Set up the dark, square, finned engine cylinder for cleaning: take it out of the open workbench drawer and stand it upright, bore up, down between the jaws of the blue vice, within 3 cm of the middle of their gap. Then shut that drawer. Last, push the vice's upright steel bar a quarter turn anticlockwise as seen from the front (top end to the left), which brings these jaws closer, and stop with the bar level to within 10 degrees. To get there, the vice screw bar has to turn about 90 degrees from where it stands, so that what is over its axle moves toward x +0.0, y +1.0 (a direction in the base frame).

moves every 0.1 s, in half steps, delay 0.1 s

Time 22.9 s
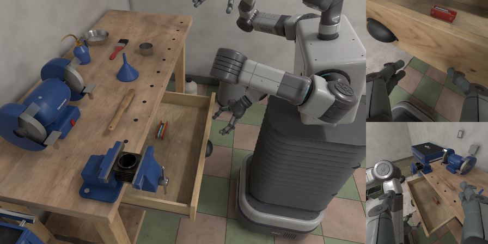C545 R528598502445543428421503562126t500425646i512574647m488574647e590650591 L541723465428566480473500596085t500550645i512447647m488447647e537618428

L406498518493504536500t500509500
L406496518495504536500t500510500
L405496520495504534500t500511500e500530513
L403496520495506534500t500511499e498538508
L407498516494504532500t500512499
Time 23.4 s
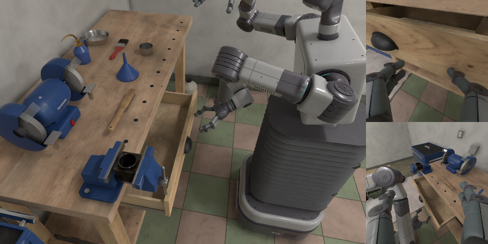C545 R528598502445543428421503562126t500425646i512574647m488574647e590650592 L518723470411541481479500598086t500550646i512447647m488447647e540621435

L406496518495504530500t500512498e501534509
L405496520496504526500t500512498e495540496
L403496520498502520500t500513498e495534494
L405498520500500515500
L403496520499500508500
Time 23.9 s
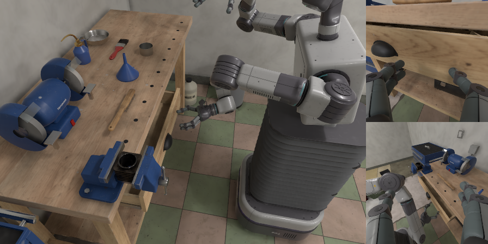C545 R528598502445543428421503562126t500425646i512574647m488574647e590650592 L496723475404521483483501599089t500553645i512447647m488447647e539630436

L407496521501500504500t500511499e492528481
L412494518e489534475
L422494515e495526488
L440494510
L462494509
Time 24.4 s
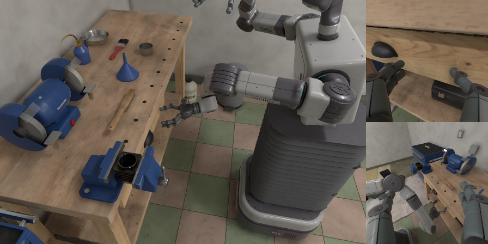C545 R528598502445543428421503562126t500425646i512574647m488574647e590650592 L475723479403518484484501599091t500556645i512447647m488447647e538635433

L473496506
L475496507t500508499
L475494507t500507499
L475494507
L475496505
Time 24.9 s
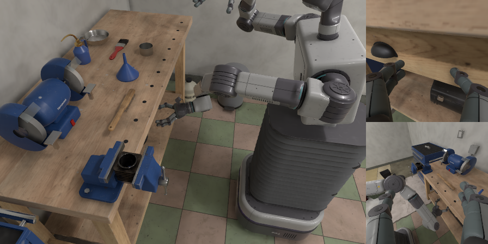C545 R528598502445543428421503562126t500425646i512574647m488574647e590650592 L469723480403518484484501599092t500556645i512447647m488447647e538637433

L477496505t500506499
L480494502
hold
hold
L484494499t500509500
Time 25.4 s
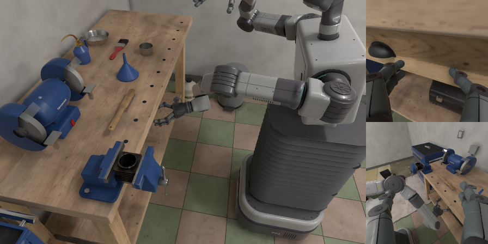C545 R529598502445543428421503562126t500425646i512574647m488574647e590650592 L467723481403518486486500599089t500553645i512447647m488447647e538637433

L488494498
L503488490501488496500
L524482483503482490500
L555476473505474483500t500506500
L582474465509470478500t500498500
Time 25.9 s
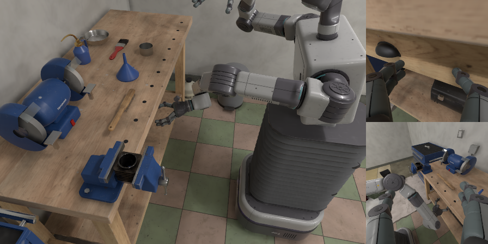C545 R528598502445543428421503562126t500425646i512574647m488574647e590650592 L470721479405523480479500598097t500561645i512447647m488447647e537635432

L594466456510470476500t500494501
L594462450510470474500t500493500
L584454441508474473500t500495500
L571444430508480475500
L551434418507488477500
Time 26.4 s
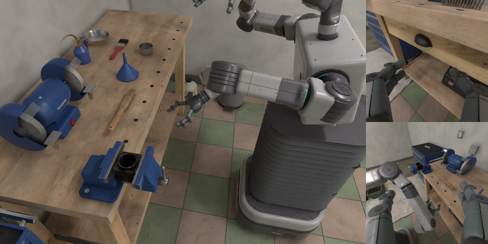C545 R528598502445543428421503562126t500425646i512574647m488574647e590650592 L492712466420545461456500590090t500555645i512447647m488447647e534624421

L533426410507496479500
L519422407507502483500
L508422408507504485500
Re500502500 L504422409505506485500e539438370
L503420406505506485500
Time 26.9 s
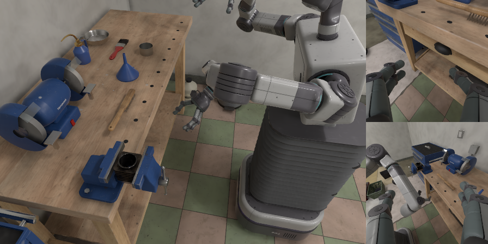C545 R528598502445543428421503562126t500425646i512574647m488574647e590650592 L499694443428560464456501590090t500554645i512447647m488447647e536607390

L502422408506506487500
L503420406506506487500
L504420407505508485500
L504422409505508485500e587532366
L501422410506506487500e587554379
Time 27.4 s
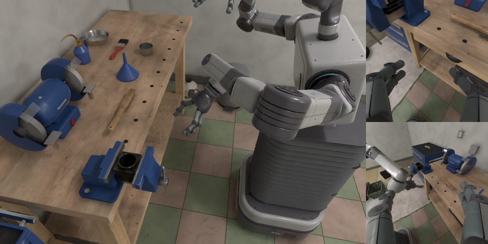C545 R528598501445543428421503562126t500425646i512574647m488574647e590650592 L499674420435571473463502593090t500554645i512447647m488447647e554598353

L500424408504506487500e583568396
L500422408504508487500
L501426406504508487500
L499434403504510489500
L497442396504510489500
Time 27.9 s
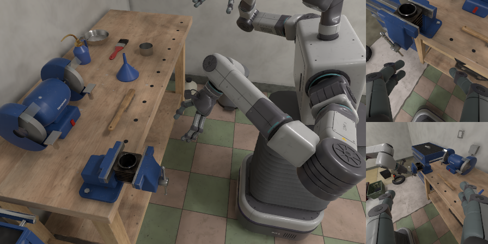C545 R528598501445543428421503562126t500425646i512574647m488574647e590650592 L499655396442579481470501595090t500554645i512447647m488447647e578614327

L493458389502512492500
L490472388501514496500
L486488386501516498500
L483500390498516499500
L480520403497514501500
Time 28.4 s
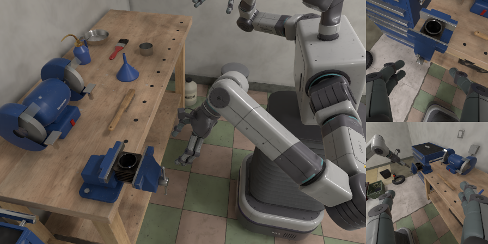C545 R528598501445543428421503562126t500425646i512574647m488574647e590650592 L496648367445583491482499598090t500554645i512447647m488447647e595632318

L477534421497512501500
L477550455499508502500
L480556485
L483554501
L486544504
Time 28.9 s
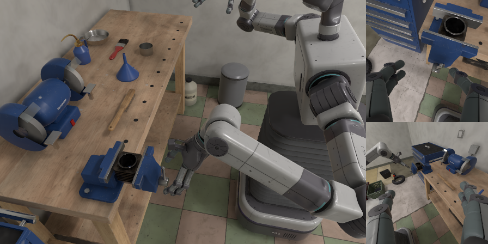C545 R528598501445543428421503562126t500425646i512574647m488574647e590650592 L490660353443582494490500599090t500554645i512447647m488447647e604640316

L495522503
hold
L503496503
hold
L502496501
